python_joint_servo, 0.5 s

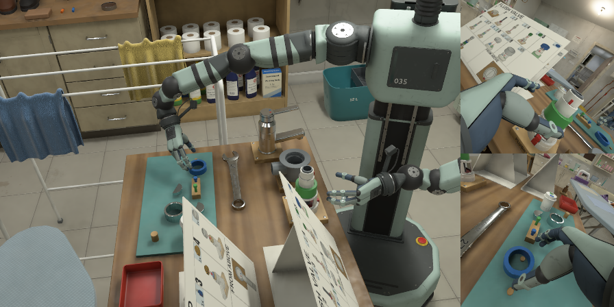R joints 70 79 69 28 44 -77 -116, 316 -630 58, -8 44 -90, 98 18 0, 75, tips 12 -5 105, 20 83 105, 5 83 105, -8 34 55. L joints 75 11 46 100 -51 26 -27, 411 -171 123, -12 -99 -9, -99 12 0, 78, tips 13 7 104, 20 -82 107, 5 -86 105, -8 -34 56. Torso joints 740. Base. Camera 1326 -134 950, -74 -26 -62, -29 95 -6
right.servo_j([1.222, 1.376, 1.200, 0.487, 0.762, -1.336, -2.024])
right.gripper.move(0.075)
right.move_thumb(0.012, -0.005, 0.105)
right.move_index(0.020, 0.083, 0.105)
right.move_middle(0.005, 0.083, 0.105)
right.move_ring(-0.008, 0.034, 0.055)
left.servo_j([1.300, 0.190, 0.802, 1.750, -0.897, 0.454, -0.466])
left.gripper.move(0.078)
left.move_thumb(0.013, 0.007, 0.104)
left.move_index(0.020, -0.082, 0.107)
left.move_middle(0.005, -0.086, 0.105)
left.move_ring(-0.008, -0.034, 0.056)
torso.move(0.740)
base.move(0.000, 0.000, 0.000)

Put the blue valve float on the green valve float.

right.servo_j([0.885, 1.393, 1.606, 0.571, 0.793, -1.211, -2.074])
right.gripper.move(0.058)
right.move_thumb(0.012, 0.003, 0.105)
right.move_index(0.020, 0.073, 0.105)
right.move_middle(0.005, 0.072, 0.105)
left.gripper.move(0.079)
left.move_index(0.020, -0.085, 0.105)
left.move_middle(0.005, -0.085, 0.105)
